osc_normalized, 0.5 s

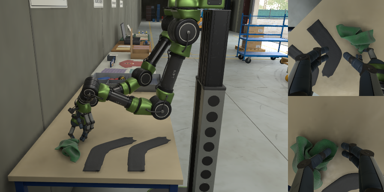R 622 125 840, 6 5 -100, -74 -67 -8, 25, tips 0 -21 144, 12 21 147, -12 22 146. L 547 270 984, -1 0 -100, 76 -64 0, 36, tips 0 27 145, 12 -26 147, -12 -26 146. Base. Camera 246 1438 1556, 1 -95 -32, -100 -1 2

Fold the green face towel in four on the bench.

[0.033, 0.036, 0.001, 0.054, -0.045, 0.002, 0.86, 0.000, 0.044, 0.000, 0.000, -0.056, 0.002, 0.000, -0.045, 0.000, 0.000, 0.000, 0.000, 0.000, 0.000, 0.000, 0.42, 0.000, 0.000, 0.000, 0.000, 0.000, 0.000, 0.000, 0.000, 0.000, 0.000, 0.000, 0.000]
